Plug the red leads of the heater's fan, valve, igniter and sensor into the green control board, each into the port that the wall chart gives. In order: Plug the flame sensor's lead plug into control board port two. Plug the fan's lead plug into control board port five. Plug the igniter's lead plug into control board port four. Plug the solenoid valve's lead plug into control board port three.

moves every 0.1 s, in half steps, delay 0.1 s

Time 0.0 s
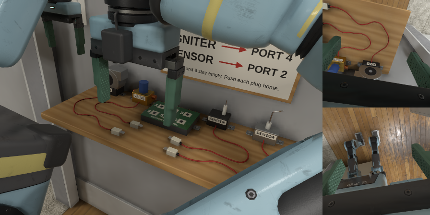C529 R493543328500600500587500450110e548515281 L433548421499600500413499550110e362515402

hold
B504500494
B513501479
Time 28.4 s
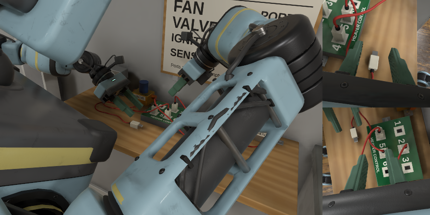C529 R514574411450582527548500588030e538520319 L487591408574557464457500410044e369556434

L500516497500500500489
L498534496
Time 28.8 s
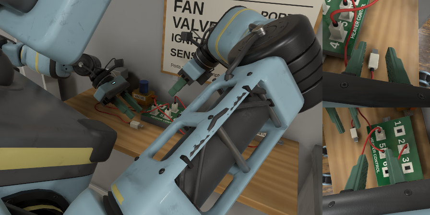C529 R514575411450582527548500588030e538520319 L487594408574557464457500410033e369558434

L500536497
L500524500
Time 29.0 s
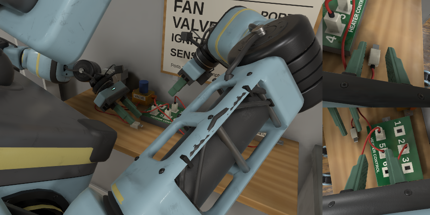C529 R514575411450582527548500588030e538520319 L487599408574557464457500410033e369560434

L500512500
L500506500
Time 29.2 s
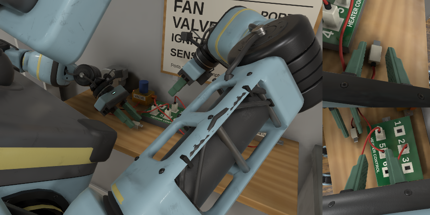C529 R514575411450582527548500588030e538520319 L487602407574557464456500410033e370561434

hold
L500502500
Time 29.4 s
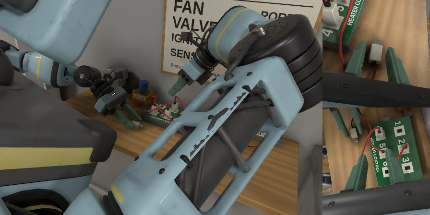C529 R514575411450582527548500588030e538520319 L487603407574557464457500410033e370561434

L500502500500500500467
hold
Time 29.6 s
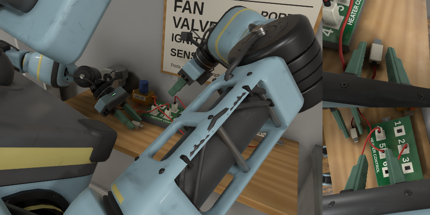C529 R514575411450582527548500588030e538520319 L487603407574557464457500410033e370561434

hold
hold
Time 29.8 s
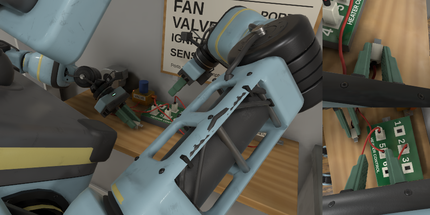C529 R514575411450582527548500588030e538520319 L487603407574557464457500410017e370561434

hold
hold
R517490487498500493540 L500472500
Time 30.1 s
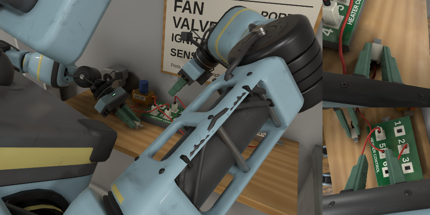C529 R514575411450582527548500588030e538520319 L487603407574557464457500410017e370561434

R535480473494500485540e506486485 L502442501495496504500e499470502
R554474453488500479540e516486472 L506422502474478518500e509452504
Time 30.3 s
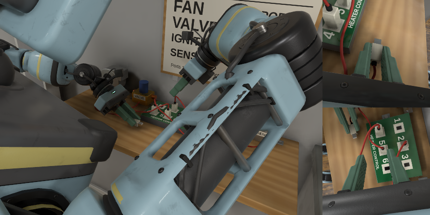C529 R517573410453584526548499588042e538519318 L487599408574557464457500410017e370561434

R571476438487500478540e521486461 L515418504451460533500e520444503
R580476432488500479536e528490451 L524430508437446541500
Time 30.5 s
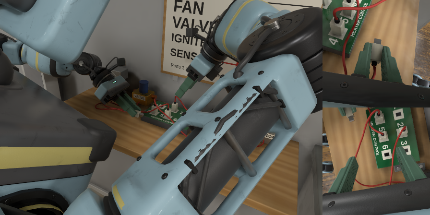C529 R525570402462590521548500588078e541517313 L488588408572560465473478406017e372553434

R578482431490500483500e530494450 L530448510432438544500
R572484436492500487500e530500453 L536462512433434547500
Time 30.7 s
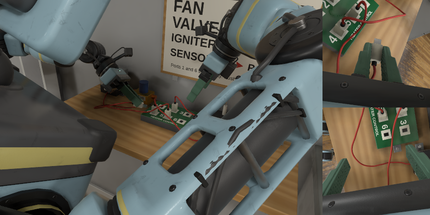C529 R532568396467592519548500588099e543516310 L490583409570562466492459409017e374550434

R562488444494500491500e528504456 L539472511433434547500
R548490456496500495500 L544476515434430546500
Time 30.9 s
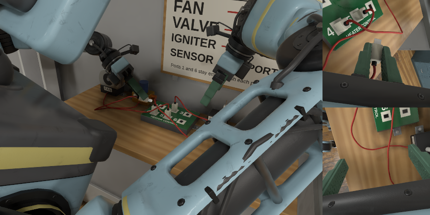C529 R539566390471594516548500588100e546516305 L494579410567566467522439424017e379544434

R533494469497500498500 L546482514437428545500
R516498485 L548486516438428544500
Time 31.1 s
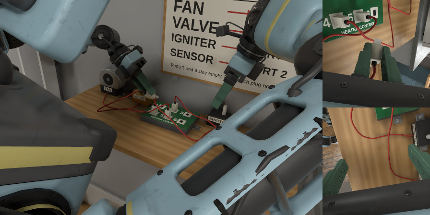C529 R544565385472595515548500588100e549516300 L499577412564569468551430450017e385539434

R504500495498500499500 L551488518441426543500
L553492519441424543500
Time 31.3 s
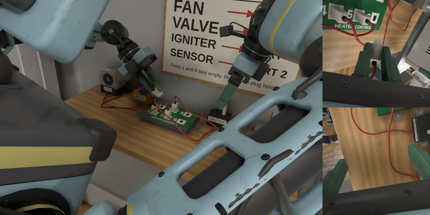C529 R545565384472595515548500588100e549516299 L504576413561572468571432483017e392534433

L554496518443422543500
L554502518445420541500
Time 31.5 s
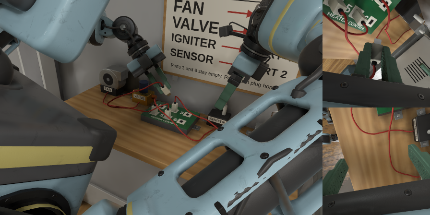C529 R545565384473595515548500588100e549516299 L510575415558576470581445519017e399530431

L556506519447418541500
L555518520447416541500e578480465
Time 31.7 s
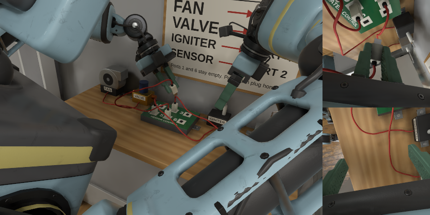C529 R545565384473595515548500588100e549516299 L516575417555578471578465553017e407527428

L555528520453422537500e579490464
L544550518471450523500
